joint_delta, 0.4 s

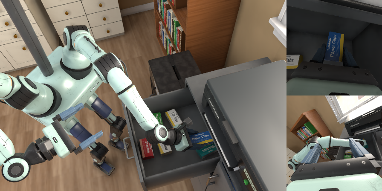R joints 19 1 -7 117 70 84 67, 319 -169 1078, 34 94 -8, 87 -34 -36, 94. L joints -33 74 -28 57 121 -47 109, 586 78 744, 53 52 -67, 69 -72 0, 53. Torso joints 272. Camera 695 -350 1682, -37 45 -81, 85 52 -11

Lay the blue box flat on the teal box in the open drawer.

R500500500500500501500500 L575596536308521464418498
